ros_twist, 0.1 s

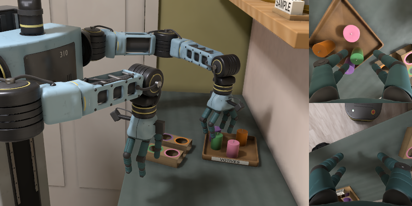R 427 -27 117, 0 2 -100, -7 100 2, 74, tips 19 -45 131, 19 45 131, -19 44 131, -19 -44 131. L 521 311 81, 0 0 -100, -50 -86 0, 54, tips 19 35 131, 19 -35 131, -19 -35 131, -19 36 131. Base. Camera 785 -687 593, -41 82 -39, 89 46 3

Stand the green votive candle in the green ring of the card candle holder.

right_twist: {linear: {x: 0.000, y: 0.000, z: 0.000}, angular: {x: 0.00, y: 0.00, z: 0.00}}
right_gripper: {position: 0.074}
right_thumb: {thumb_x: 0.000, thumb_y: 0.000, thumb_z: 0.000}
right_index: {index_x: 0.000, index_y: 0.000, index_z: 0.000}
right_middle: {middle_x: 0.000, middle_y: 0.000, middle_z: 0.000}
right_ring: {ring_x: 0.000, ring_y: 0.000, ring_z: 0.000}
left_twist: {linear: {x: -0.007, y: 0.018, z: 0.000}, angular: {x: 0.00, y: 0.00, z: -0.59}}
left_gripper: {position: 0.055}
left_thumb: {thumb_x: 0.000, thumb_y: 0.000, thumb_z: 0.000}
left_index: {index_x: 0.000, index_y: 0.000, index_z: 0.000}
left_middle: {middle_x: 0.000, middle_y: 0.000, middle_z: 0.000}
left_ring: {ring_x: 0.000, ring_y: 0.000, ring_z: 0.000}
cmd_vel: {linear: {x: 0.000, y: 0.000}, angular: {z: 0.00}}
